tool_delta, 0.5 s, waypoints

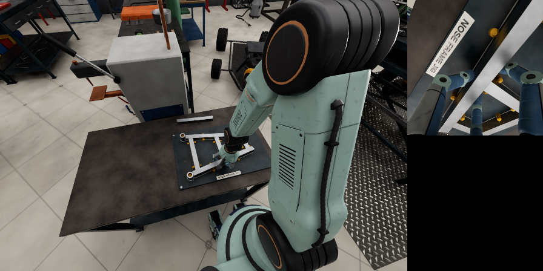R 116 671 286, -2 100 1, -41 -1 91, 49, tips 0 -9 146, 36 26 147, -36 26 146. Base. Camera 1510, 0 83 56, 100 0 0

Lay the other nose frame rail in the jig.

R499499509500500500486t500513496i501488499m499488499 B500500500
